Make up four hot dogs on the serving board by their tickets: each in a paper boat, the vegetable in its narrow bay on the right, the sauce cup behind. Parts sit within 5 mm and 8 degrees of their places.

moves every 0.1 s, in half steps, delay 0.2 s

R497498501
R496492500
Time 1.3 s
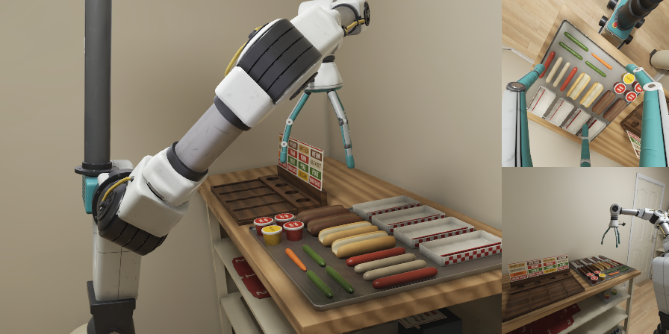C513 R535556526500600500464500593175t500404700i583548700m417548700e508499443

R496482500e510502497
R494466500501500498500e510496497
R493450502e511488498
R492438499e508478501
R495432502e505470504
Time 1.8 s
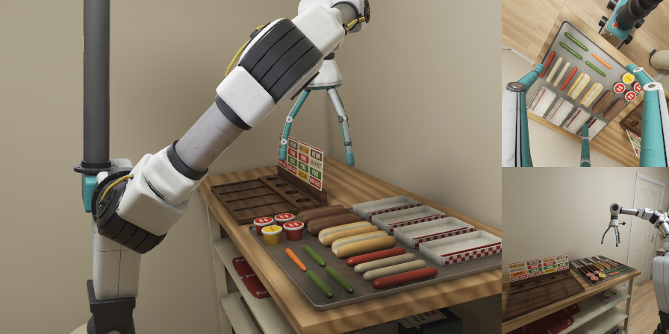C513 R535552526500600500464500593175t500404700i583548700m417548700e508498442

R496436500e503466503
R497442503e501464503
R497444501e501462503
R497444501e501460503
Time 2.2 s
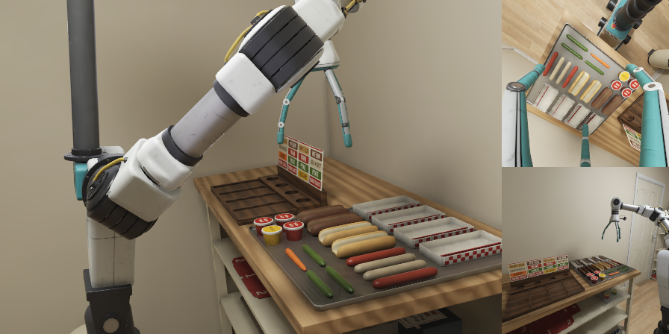C513 R534542526500600501464500593175t500404700i583548700m417548700e509492443

R499442502e501458503
R499442504e501456503
R499440502e501456503
R499440502e503458503
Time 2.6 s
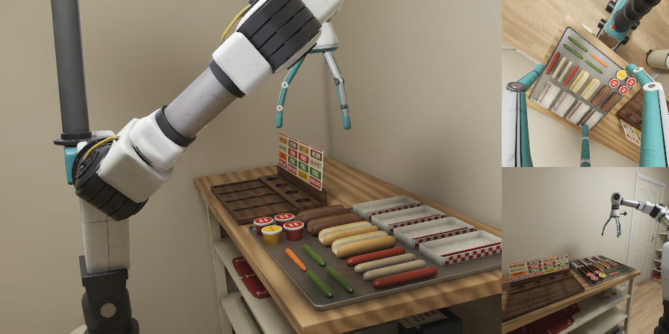C513 R534533526500600501464500593175t500404700i583548700m417548700e508485444

R497440501e503458503
R499444502e505460504
R499444504e506462502
R499448504e507464503
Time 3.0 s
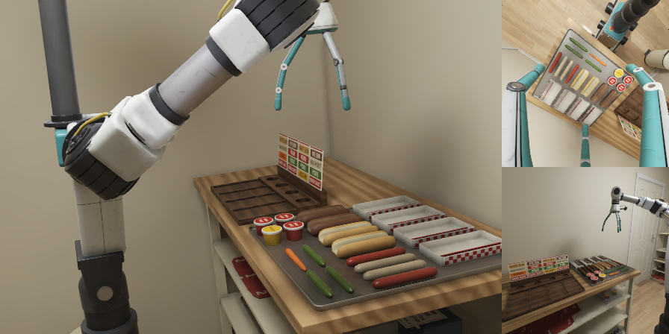C513 R534524526500600500464500593175t500404700i583548700m417548700e509478445

R497456501e511470500
R497468501e513482501
R497484501499500502500e513498501
hold
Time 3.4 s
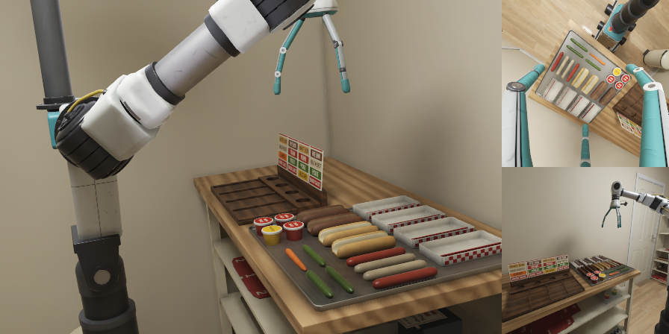C513 R535516526500600500464500593175t500404700i583548700m417548700e510472446

hold
hold
hold
B501502502
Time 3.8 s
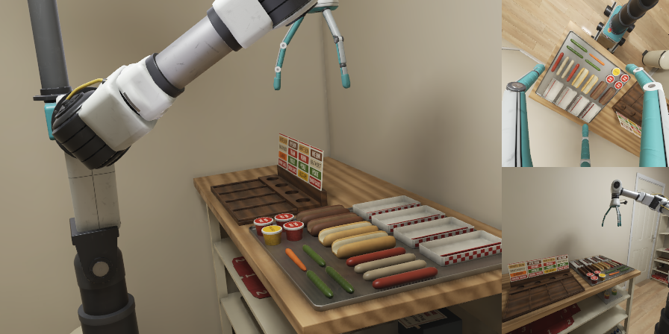C513 R535515526499600500464500593175t500404700i583548700m417548700e511472446

B503509510
B506521524
B510535539
R492496521 B514548551
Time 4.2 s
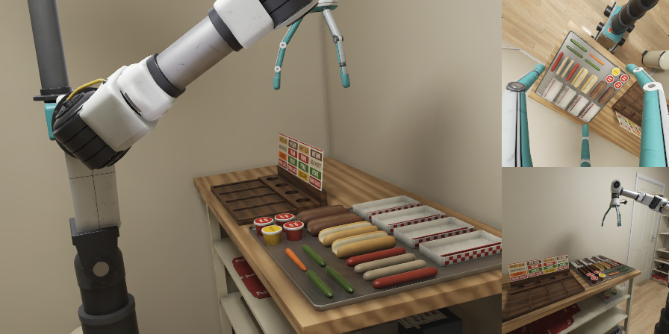C513 R535515529499600501462499593175t500404700i583548700m417548700e513472454

B516557560
B516561566
B516561568
B516557565
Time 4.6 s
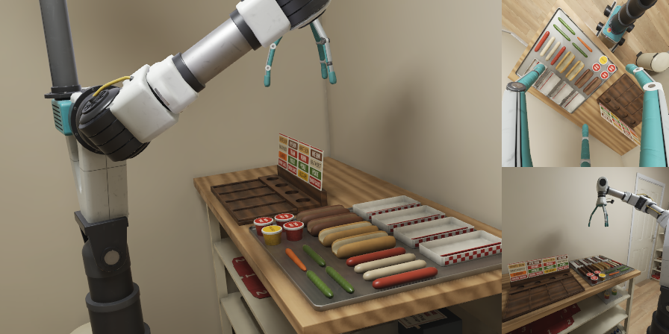C513 R527515572499600500448500586175t500404700i583548700m417548700e516471498

B515551559
B512541549
B509530536
B505517521
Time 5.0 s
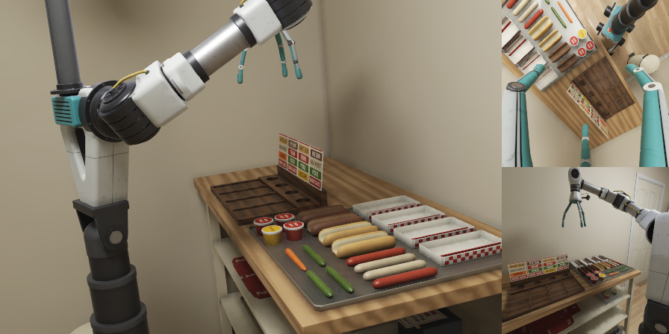C513 R509515618500600499434500575175t500404700i583548700m417548700e515472537

R505498487
hold
hold
hold
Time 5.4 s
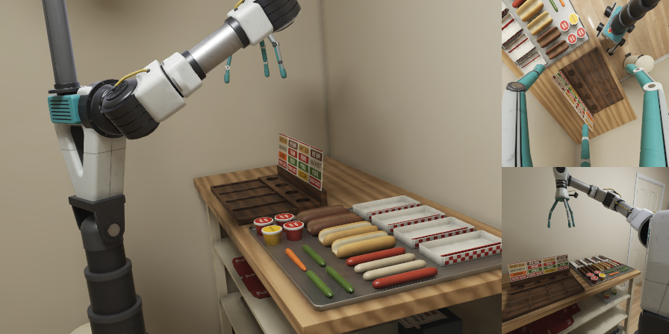C513 R503515630500600499430500571175t500404700i583548700m417548700e514473544

hold
hold
hold
hold
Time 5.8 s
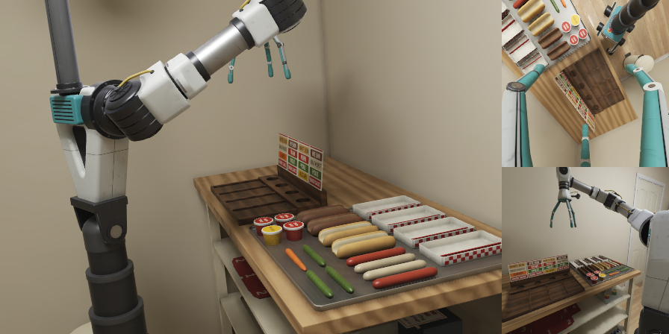C513 R505515628499600500430499571175t500404700i583548700m417548700e514472545

hold
hold
R511502494t500502500i498499500m502499500e501498487
R526510488t500508500i493496500m507496500e502496477
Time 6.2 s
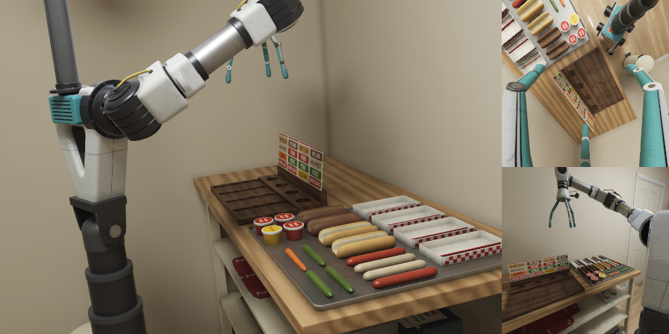C513 R504515629499600500430500571175t500404700i583548700m417548700e513472546

R546530481500498500500t500512500i490494500m510494500e511508466
R561552474500494500500t500511500i490495500m510495500e521526457
R576578469503488499500t500511500i491495500m509495500
R586594466503484499500t500511500i491495500m509495500
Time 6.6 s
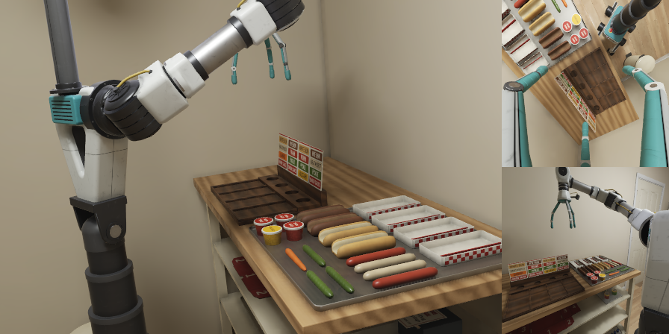C513 R509517627499600500430500571158t500415700i574543700m426543700e515473541

R591602464504480500500t500511500i491494500m509494500
R591606462503478499500t500511500i491494500m509494500
R593606463503478499500t500511500i491494500m509494500
R593608463503478499500t500511500i490495500m510495500
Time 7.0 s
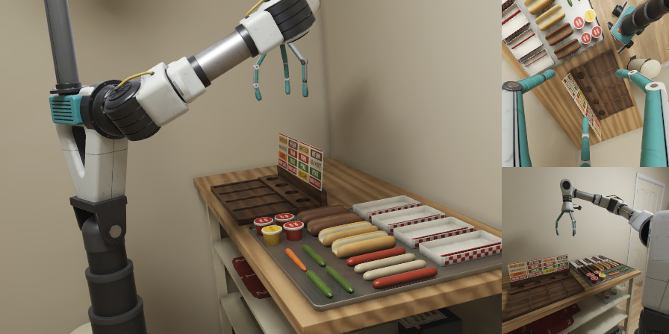C513 R523533621499600501423499564130t500429700i562536700m438536700e520482533

R593608463504478500500t500511500i490495500m510495500
R594608461504478500500t500502500i497499500m503499500
R594606461505478498500t500507500i491495500m509495500
R591606462503478497500t500502500i497498500m503498500
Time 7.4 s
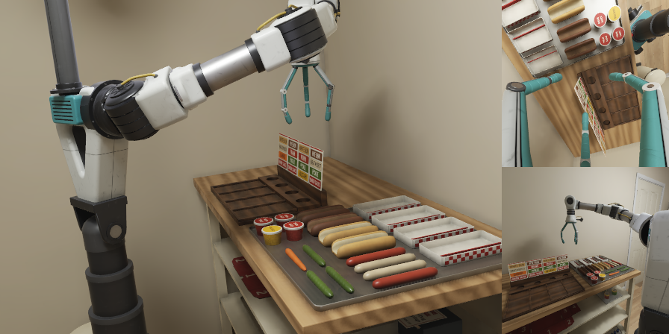C513 R538551615499600503416497554102t500444700i550529700m450529700e524493526

R591606462503478497500t500504500i496497500m504497500
R591606462503478499500t500499500i502501500m498501500
R593606463503478499500
R593606463503478499500
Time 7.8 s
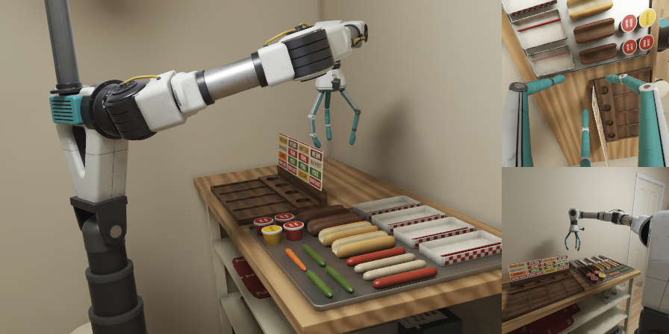C513 R554568609499600505410497543093t500447700i546526700m454526700e526502521

R593608463505480498500
R589606463505480498500
R579602466503484497500
R564592473
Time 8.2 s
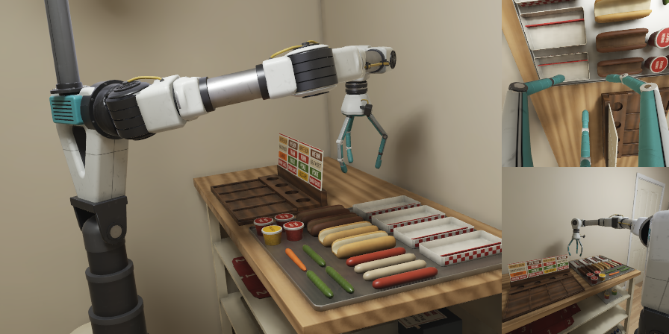C513 R570586603497600506405496532096t500446700i547527700m453527700e527511521

R543574482501494498500
R525554490
R511534494
R503518497
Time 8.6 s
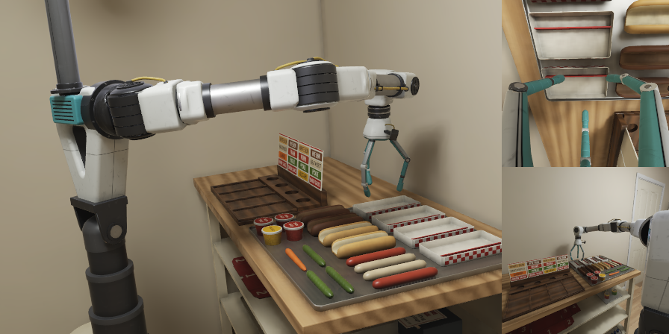C513 R580601599497600507403496526096t500446700i547527700m453527700e528518523

R501508498
R498502499
hold
hold
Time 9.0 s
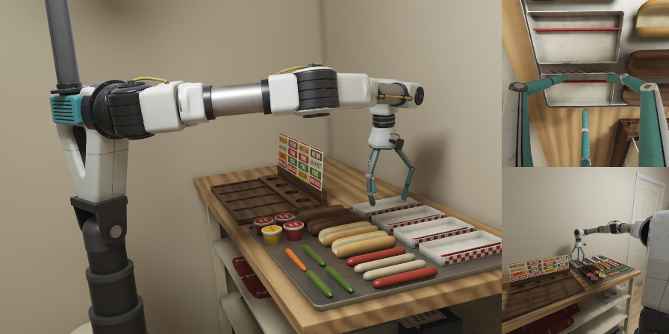C513 R582605598498600507403496525096t500446700i547527700m453527700e528519524

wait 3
R496496500
R493494502
hold
R493494502
hold
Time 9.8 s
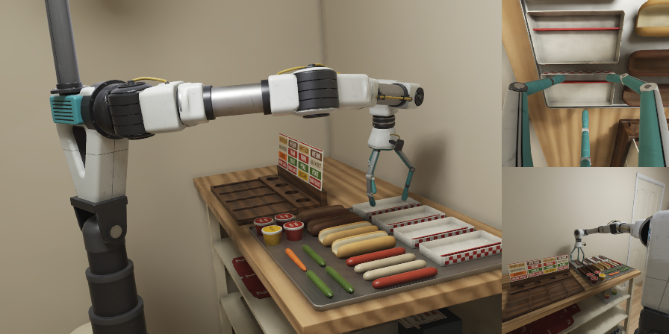C513 R582605599498600508403496526096t500446700i547527700m453527700e528519523

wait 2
R497506507
R496518516500498500500
R497532520
R497538518
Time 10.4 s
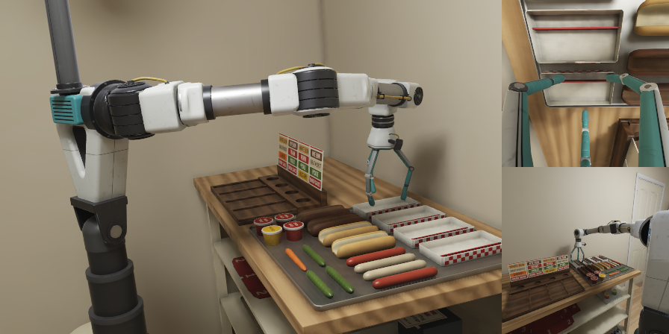C513 R581605599498600508403496526096t500446700i547527700m453527700e528519524

R496536509
R496528505
R496518500
hold
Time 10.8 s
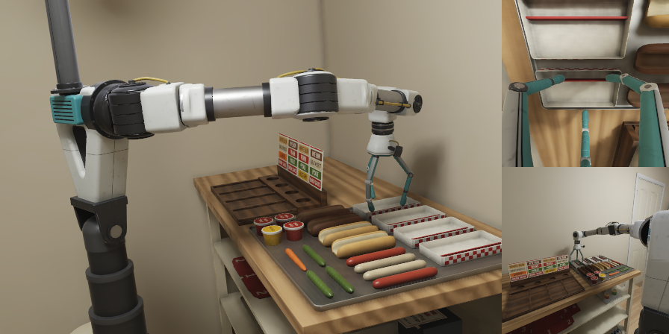C513 R581611602497600507403496525096t500446700i547527700m453527700e528522527

hold
hold
Rt500502500i498499500m502499500
Rt500505500i496498500m504498500
hold
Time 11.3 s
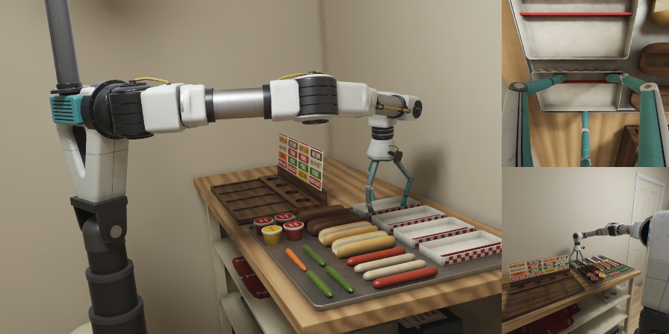C513 R581613602498600507403496525096t500446700i547527700m453527700e528523527

Rt500504500i496498500m504498500
Ri495497499m505497499
Rt500506499i491495499m510494499
R497494501i493497499
R497484501t500508499i492497500m511493499
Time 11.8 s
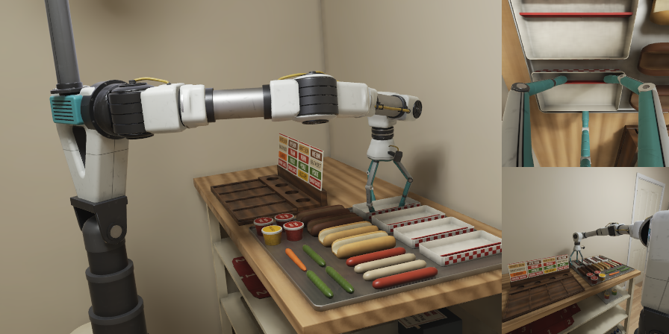C513 R581613602498600507403496525086t500451700i542523699m456526699e528523527

R496472500i493499500
R496456500t500504500i495500500m508495500
R496444499t500501500i497502500m506496500e499472497
R496436500t500500501i498503500m505496500e501472503
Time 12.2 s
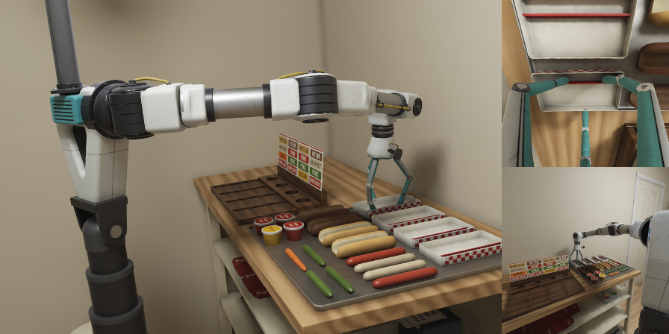C513 R581610602498600507403496525082t500455699i540522699m456525699e528522527

R496438500i499502500m504497500
R496454499t500499500i500502500
Ri500500499m504498500
hold
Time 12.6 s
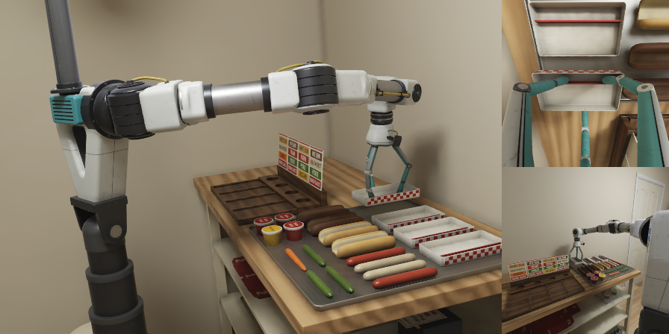C513 R581601602498600508403496525083t500454700i540523700m456525700e528517526

Ri500501500m503499500
hold
hold
R484482498t500501500i498501500m503498499
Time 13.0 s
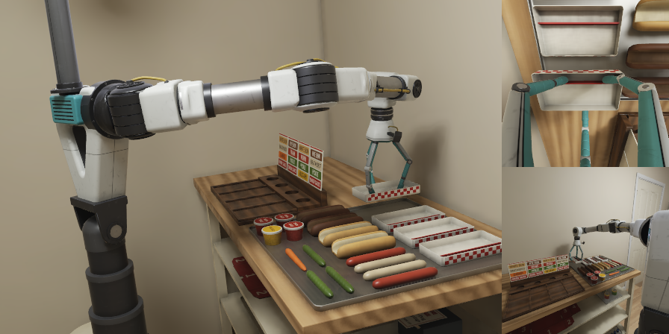C513 R581600602498600507403496525084t500453699i541523699m456525700e528516526

R465470495i497500500m504497499
R437464491
R411470487i498501500m504497500
R387482483i499502500m503498500
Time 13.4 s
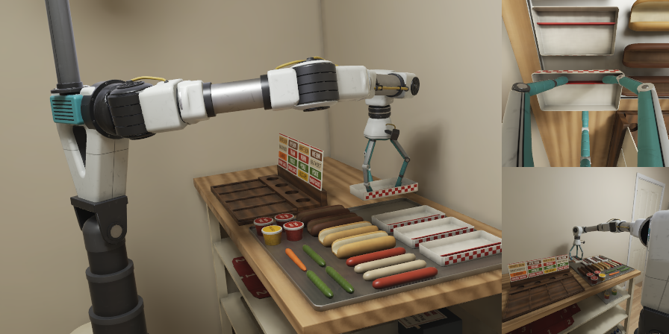C513 R577597601498600507403496525083t500453699i541523699m456525699e528515523

R372492481
R362496480i500502500
R360498481t500499500i500501500
R359500483
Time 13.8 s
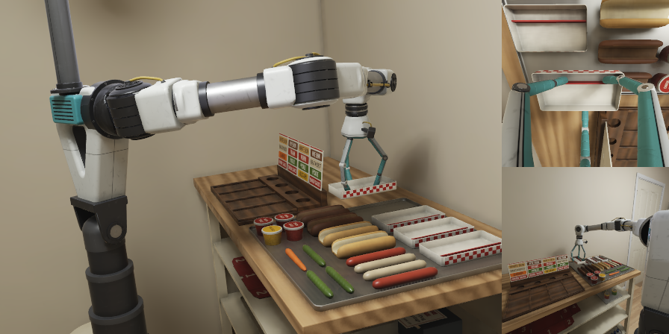C513 R559595599499600508403497525084t500453699i541523699m456525699e526513511

R359500487e489496457
R359500493t500501500i498501500m504498500
R360500502t500503500i497500500m505497500
R359502515i496499500m506496500
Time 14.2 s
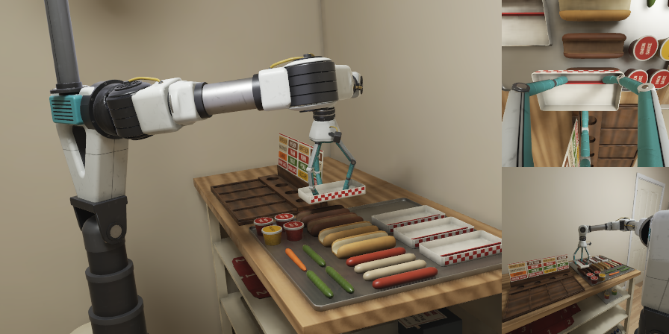C513 R537596596499600508403497525084t500452699i541523699m456525699e524513503

R365500530i497500500m505497500
R372500550t500501500i498501500e512488558
R380500568i499501500m504498500
R393502585i500501500
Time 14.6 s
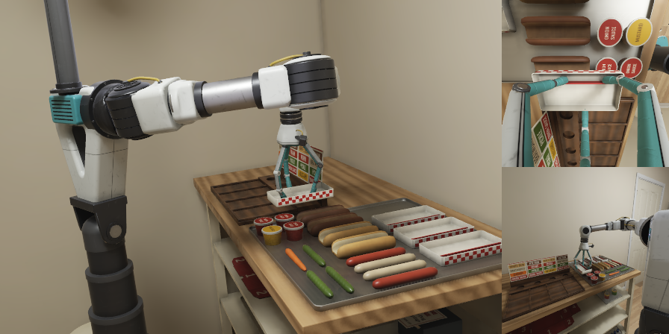C513 R515596600498600508403497525083t500453700i540523699m456525700e525512508

R404506594t500500499m504499500
R418514591m503498500
R431520579500500500500t500499500i500501500
R451526554
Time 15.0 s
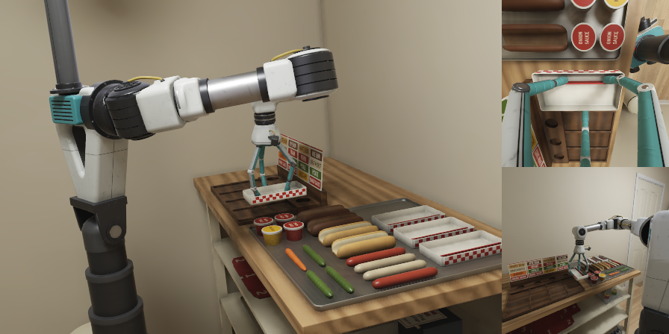C513 R499597614498600507403496525084t500453699i541523699m456525700e527510526

R470526534
R483522517t500503500i497499500m505497500
R493514508t500504500i495498500m507496500
R494508504t500504500
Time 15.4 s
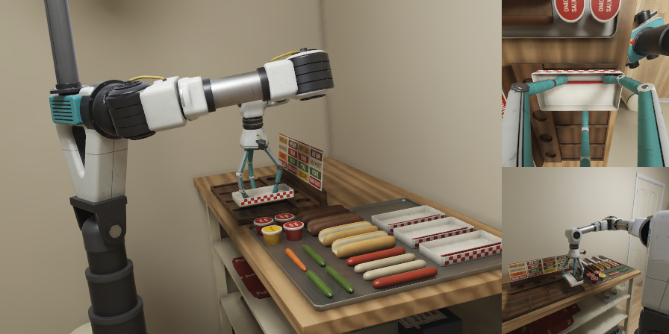C513 R493602622498600507403496525084t500453699i541523699m456525700e527511536

Rt500502500i497500500m506497500
Rt500501500i498501500m505497500
Ri499501500m504497500
Rt500499500
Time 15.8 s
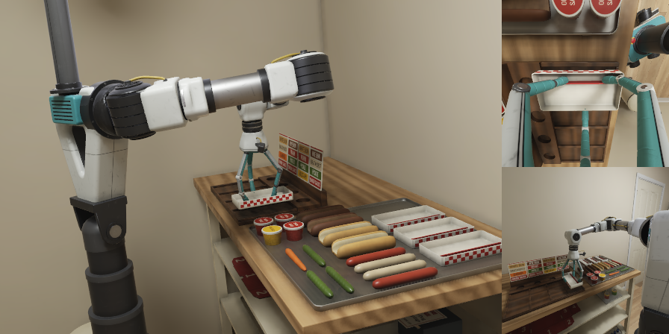C513 R493603622498600507403496525083t500453699i540523700m456525700e527512537

Ri500501500m503498500
Ri500502500
hold
Rm503498499
Rt500501500i499501500
Rt500502500i498500500m504498500
Rt500501500m504498500
R497504501i499501500m503498500e502500501
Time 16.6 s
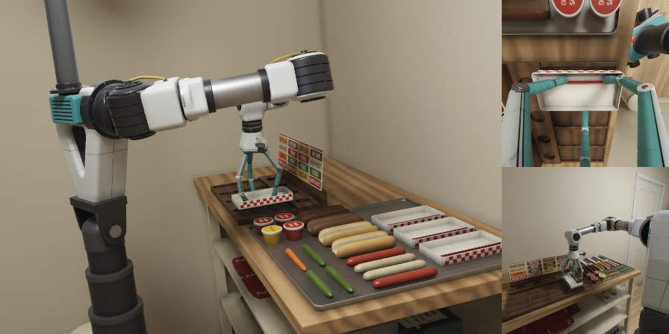C513 R493603622498600507403496525083t500453700i541523700m456525700e527512537

R500516506e500500504
R502528507e500510506
R502534507i500501500
R499534504t500499500
R497530501500500500500
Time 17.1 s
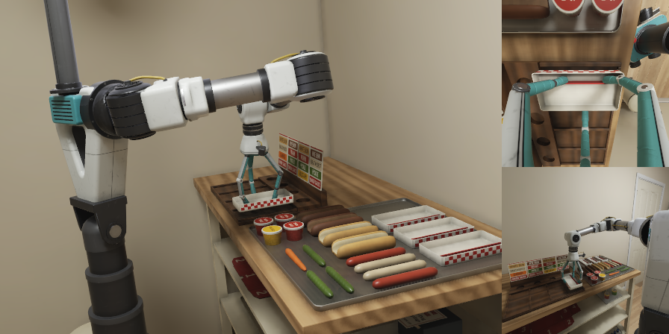C513 R493607623498600507403496525084t500453700i541523700m456525700e527513539

R497522501
Rt500502500i498501500m504498500
Rt500503500i497500500m505497500
hold
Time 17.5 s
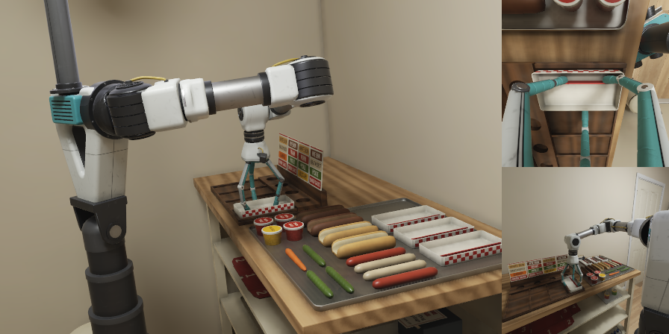C513 R493611623498600507403496525084t500453700i541523700m456525700e527515539

Rt500501500
Ri499501500
Rm504497500
Rt500500499
Ri500501500m503498500
R497500501
Rt500500501
hold
Ri499501500
Rt500502500i497500500m505497500
Rt500503499m505497499
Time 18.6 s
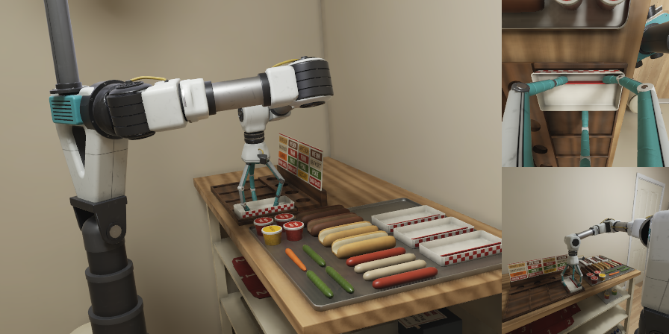C513 R493612624498600507403496525084t500453700i541523700m455525700e527515540

Rt500502500
Rt500500501i499500500m501499500
Rt500499500i501500500m499500500
Rt500498500i502501500m499501500
Rt500497500i503502500m498501500
Rt500496500i503502500m498501500
Rt500494500i505503500m496502500
Rt500496500i504503500m498502500
Rm500501500
hold
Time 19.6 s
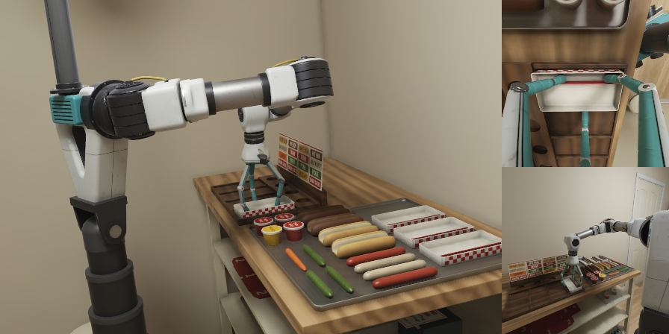C513 R493612624498600507403496525095t500447700i546525700m452527700e527515540

R498494499
R496478499
R499460497
R509440493
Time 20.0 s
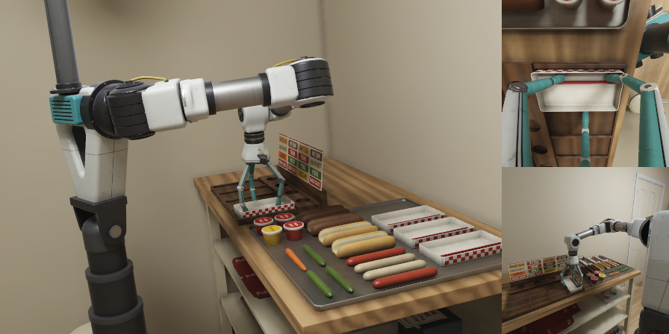C513 R493611624498600507403496525096t500446700i547527700m452528700e527515539

R525430486
R558438471
R588456454e501490419
R612476442e499500408
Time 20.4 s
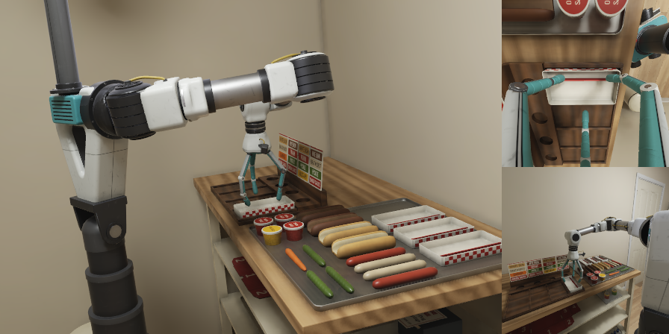C513 R497601622498600507403496525096t500446700i547527700m452528700e527511534

R621490435e496504404
R624498434
R626500434
R625500436
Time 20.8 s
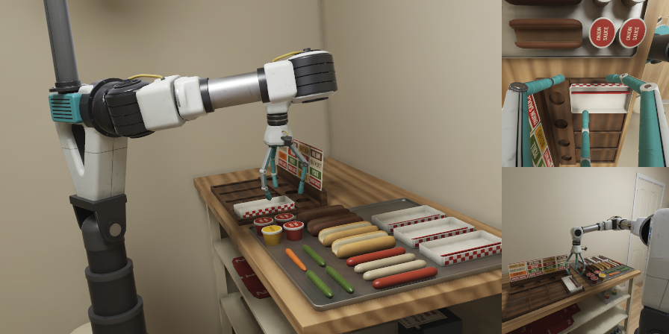C513 R516599612497600507403496525096t500446700i547527700m452528700e527511520

R623500436
R623500436
R624500434
R626500434e493506463
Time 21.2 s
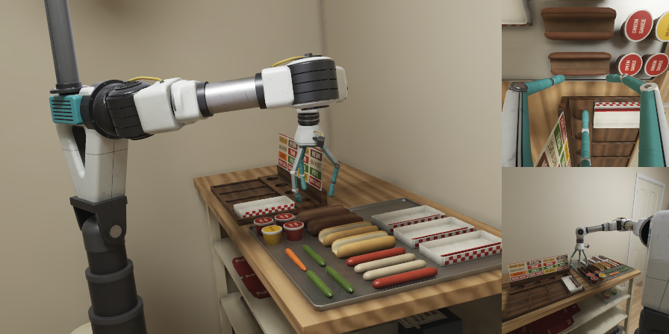C513 R537599601497600507403495525096t500446700i547527700m452528700e526514509

R626500434e494504472
R623500436e498502484
R623500436501502498500
R623500436
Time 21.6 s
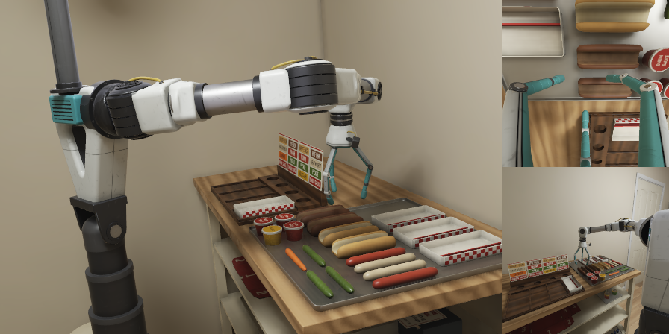C513 R557600591497600507403495524096t500446700i547527700m452528700e524515504

R620502437
R609506443
R594510450
R567516464
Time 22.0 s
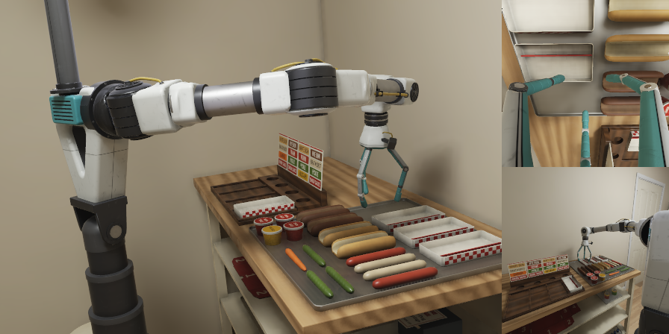C513 R577601581497600508403495525096t500446700i547527700m452528700e525516505

R543518476
R522516487
R511510494
R503504497
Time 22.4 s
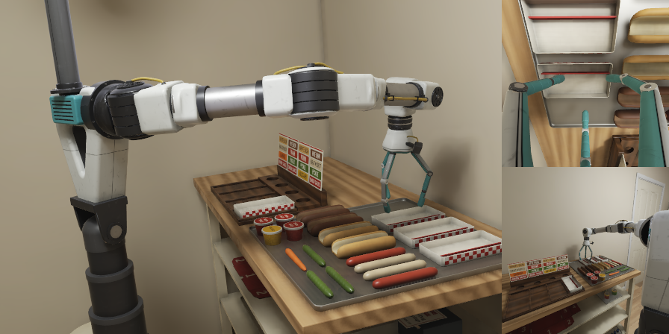C513 R587604576497600508403495525096t500446700i547527700m452528700e525518507

hold
hold
R496498499
hold
hold
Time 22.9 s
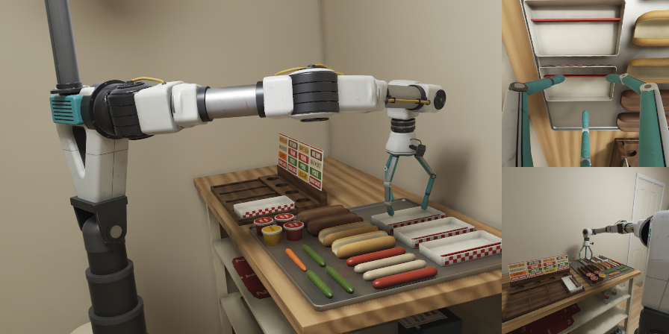C513 R588605575498600508403496525096t500446700i547527700m452528700e525519508

hold
R500510500
R503524499
R504534500500498500500
R502538501
R500534500
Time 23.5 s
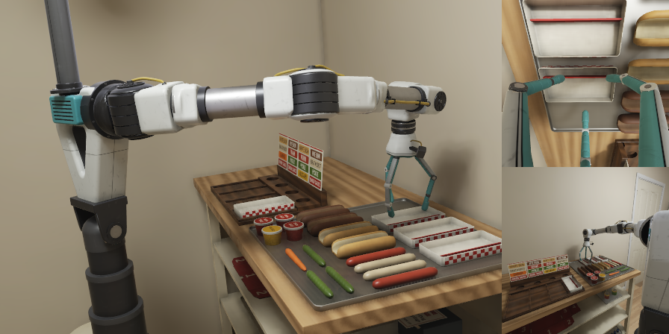C513 R589607575498600507403496525096t500446700i547527700m452528700e526520509

R496528500
R497516501
hold
hold
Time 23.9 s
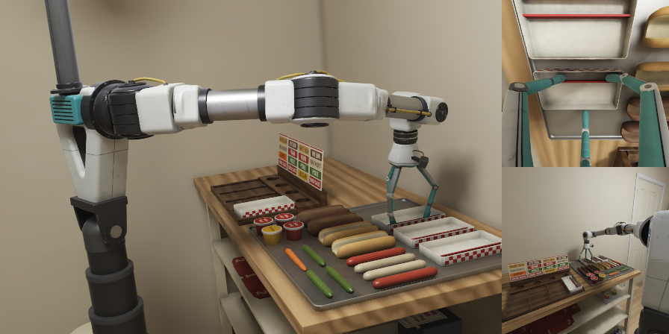C513 R589613575498600508403496524096t500446700i547527700m452528700e526522510

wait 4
R496494499
hold
hold
R496496500
